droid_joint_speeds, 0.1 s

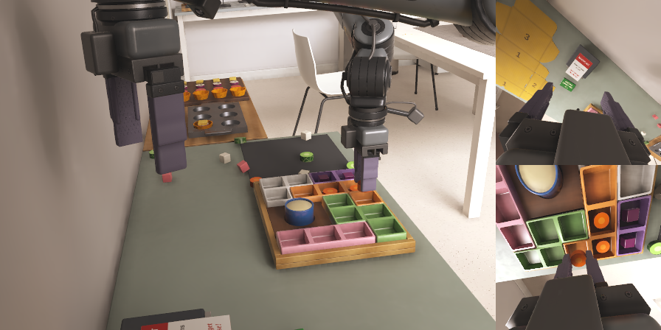R joints -25 23 -76 86 33 -53 65, -51 -75 75, 0 0 -100, -27 -96 0, 29. L joints -1 13 -24 114 25 -108 13, 394 187 337, 5 4 -100, 22 -98 -3, 94. Torso joints 753. Base. Camera 462 658 517, -32 -86 -41, -93 37 -7

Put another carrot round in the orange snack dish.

[0.01, -0.05, 0.04, -0.10, -0.07, 0.05, 0.03, 0.72, 0.00, 0.00, 0.00, 0.00, 0.00, 0.00, 0.00, 0.00, 0.000, 0.000, 0.000, 0.00]
